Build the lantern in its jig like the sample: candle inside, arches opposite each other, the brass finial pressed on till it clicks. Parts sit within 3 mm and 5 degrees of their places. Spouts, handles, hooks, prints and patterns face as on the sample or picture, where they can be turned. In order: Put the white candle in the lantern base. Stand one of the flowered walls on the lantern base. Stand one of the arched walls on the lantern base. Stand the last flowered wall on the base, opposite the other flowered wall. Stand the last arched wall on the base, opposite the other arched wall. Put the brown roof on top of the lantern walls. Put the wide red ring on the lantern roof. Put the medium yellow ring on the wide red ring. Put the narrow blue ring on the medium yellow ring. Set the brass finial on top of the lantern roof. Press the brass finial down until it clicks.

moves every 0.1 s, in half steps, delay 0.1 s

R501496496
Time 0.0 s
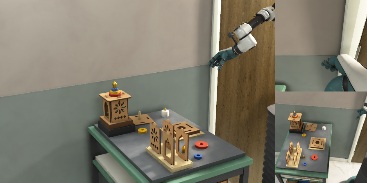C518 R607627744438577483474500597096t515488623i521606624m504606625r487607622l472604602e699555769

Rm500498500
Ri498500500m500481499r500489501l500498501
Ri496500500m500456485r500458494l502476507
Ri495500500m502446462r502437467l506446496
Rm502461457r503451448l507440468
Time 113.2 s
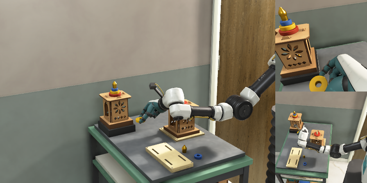C518 R504660639433574496493500600026t515518624i515573625m506545563r490543556l478542551e613646630

R514462486500458500500t500509499i501490498
R516462487500458500500t500505499i500495499
R517466490500458500500m500499501r500500501
R517468492500458500500m500499502r500500502l500499501
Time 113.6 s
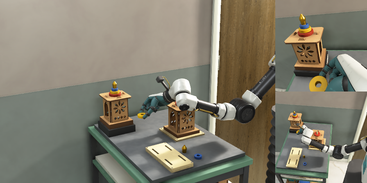C518 R506653635437574477466500594027t515517624i515573625m506545563r490543556l478542551e617651634

R519468496500456500500i501495499
R521470497500456500500t501507499i502493499
R523472498502458501500t501509499i502492499m500500499r500500499
R522472500500458500500t501510499i501491498l501501499
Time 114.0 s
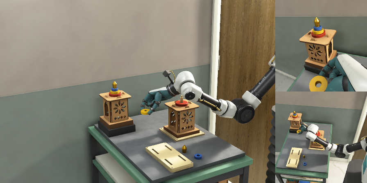C518 R510648634446574460441500580026t516517624i515573625m506544565r490542558l478541552e619655642

R522474500500458500500t501511499i501489498m500501499
R522472503500458500500t501512499i501488498m500501499r499501499
R525474502500458500500t501512498
R525476505500456500500
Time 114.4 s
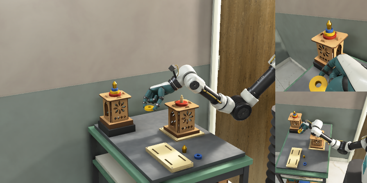C518 R514644634459574447421499561026t516518624i515573625m506545563r490543557l479542551e620655653

R525476505500456500500
R526476508500458500500
R527476506500458500500
R529476507500458500500
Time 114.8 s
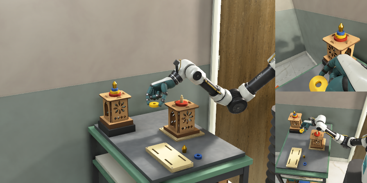C518 R519640635475574438407499536026t516518624i515573625m506545563r489543556l478542551e619652669

R528476509500456500500
R529476510498458499500
R531476511498458499500
R533478512498458499500
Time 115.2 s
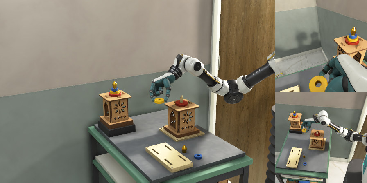C518 R525636636494575434400499509026t516518624i515573625m506545563r489543556l478542551e619645685

R533478512500456500500
R534478513500456500500
R537480517500458500500
R540480520498458499500
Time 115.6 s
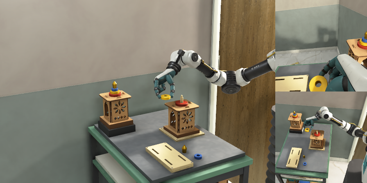C518 R532633639513575435402499480026t516518624i515573625m506545563r489543556l478542551e619636696

R543480522498458499500
R548482522498458499500t501510499i501489498r500500499
R550484526500458500500t501509499i501491498
R553490529498458499500t501505499i500495499
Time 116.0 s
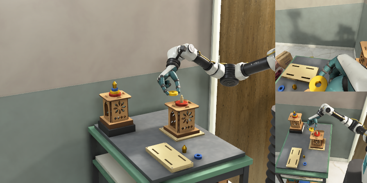C518 R541630644531574440411499454026t516518624i515573625m506545563r490543556l478542551e619628702

R549496528498464499500t500507499i500494499r500500501
R540504522498470499500t500508499i500492499
R526508515500480500500t500510499i501491499r500500499
R513510506500488500500t501511498i502489498r500500499
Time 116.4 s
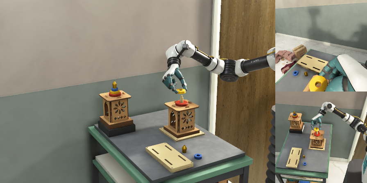C518 R550630649544573448424499435027t516518624i514573625m506545563r490543557l479542551e620624706

Rt500506499i501493499
Rt500504499i500495499m500499501r500500501
Rm500499502l500499501
Rt500506500i501495499r500499502
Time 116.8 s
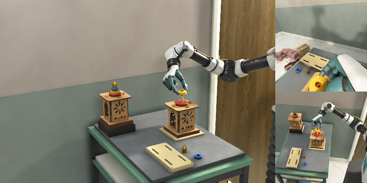C518 R550632650545573450426499433027t516517624i515573625m506545564r490543557l479542551e620624706

Rt500508500i501493499r500500501
R502498497t500510499i501491499m500500499r500500499
R502502494t500511498i501490498l500501499
R502508494t500506499i501494499m500501499
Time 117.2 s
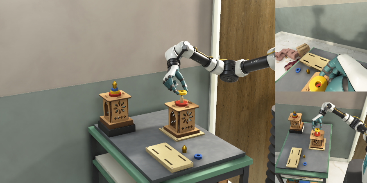C518 R550632650545573450426499433026t516518625i515573625m506544564r490542557l478541552e620624706

R502518497t500504499i501495499l501500500
R504526498m500500501r500500501l501499501
R503528499t501506499m500499502
R503528499t501508499i501494499m500499501
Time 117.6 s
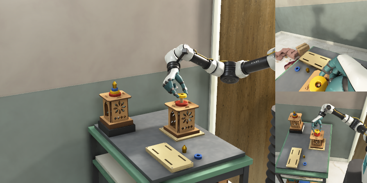C518 R550636649545573450426499433027t515517624i515573625m506545564r490542557l479541552e620626705

R503528499t501509499i501492499m500500499r500500499l500501500
R504522498t501510499i501491498l500501499
R502514497t501511499i501489498r500501499
Rt500512498i501488497m500501499r500501499
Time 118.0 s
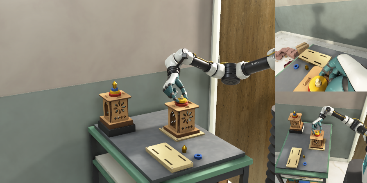C518 R550641649545573450426499433026t516518624i515573625m506544564r490542557l478542551e622628705

Ri501488498
Rt501513498
Ri502489498
Rt501511498i502491498
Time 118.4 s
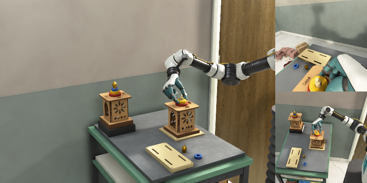C518 R550642649545573450426499433026t516518624i515572625m506545563r490543556l478542551e622628705

Rt501506499i501495499
Rt500502500i500498500
Rt500499500i499501500
Rt500497500i499503500
Rt500495500i500505500
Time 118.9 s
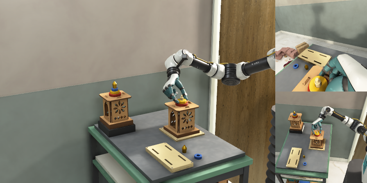C518 R550642649545573450426499433029t516516624i515574625m506545563r490543556l478542551e622628705

Rt500492500i500510500m500499505r500498503l501498502
Rt499495500i500508500m500500506r500499503l501497503
Rt499498500m500500506r500498506l500498505
Rm500499505r500499505
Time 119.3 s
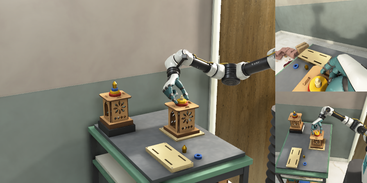C518 R550642649545573450426499433040t515509624i515583625m506545568r490542559l479539554e622628705

R503496499t500501500m500499504r500500504l500500502
Rm500499503r500500502l501500502
Rm500500502r500500502
R503494499l500500502
R503492499r500499501
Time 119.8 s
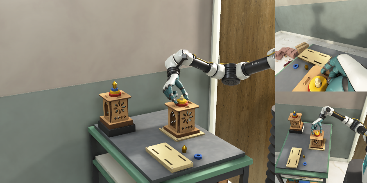C518 R550642649545573450426499433039t515510624i515584625m506544574r490541565l479539558e622628705

R503488499r500499501l500500502
R504478498
R504464498
R504440498
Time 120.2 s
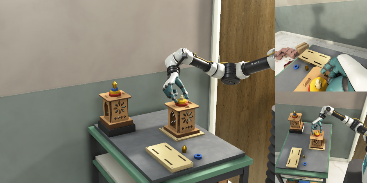C518 R550640649545573450426499433039t515510624i515584625m506544574r490540566l479539560e621628705

R503422499
R503426499
R503442499
R502468497
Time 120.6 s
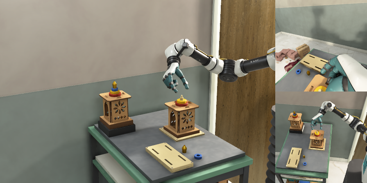C518 R550627649545574450426499433039t515510624i515584625m506544574r490540566l479539560e619623705

hold
hold
R503496499
hold
B501504497
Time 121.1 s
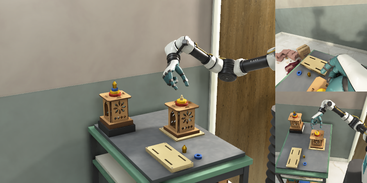C518 R550625649545573450426499433039t515510624i515584625m506544574r490540566l479539560e618623705

B504514488
B509528476
B514541465
B517551457
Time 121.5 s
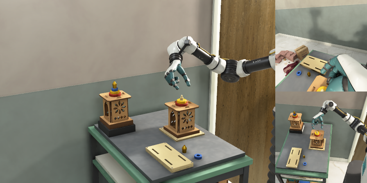C518 R553625649543573447423499436039t515510624i515584625m506544574r490540566l479539560e621623701

B519556452
B519557450
B518552455
B515543462
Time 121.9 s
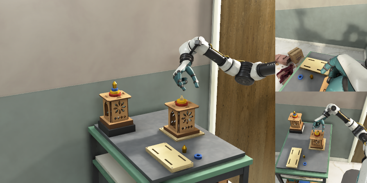C518 R560625641535574442415499448039t515510624i515584625m506544574r490540566l479539560e635623687

B510531472
B505517484
hold
hold
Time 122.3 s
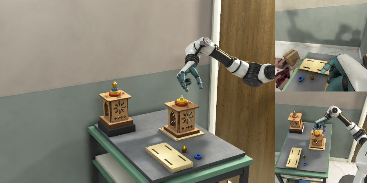C518 R563625639531574440411499454039t515510624i515584625m506544574r490540566l479539560e643622677

hold
hold
hold
hold
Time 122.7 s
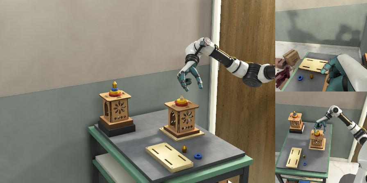C518 R563625641531573439411499454039t515510624i515584625m506544574r490540566l479539560e643622677

hold
hold
hold
R501484491500502500500t500505500i501495500
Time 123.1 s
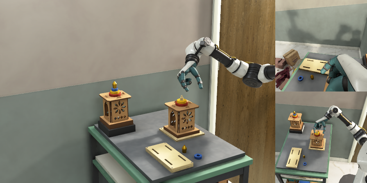C518 R563625640531573440411499454039t515510624i515584625m506544574r490540566l479539560e643622677

R499474480500504500500
R494478455502508501500i500495500
R491496431502514501500t500502500i500497500
R491528410502524501500t501513498i501486498m500500498r500501498l500501498
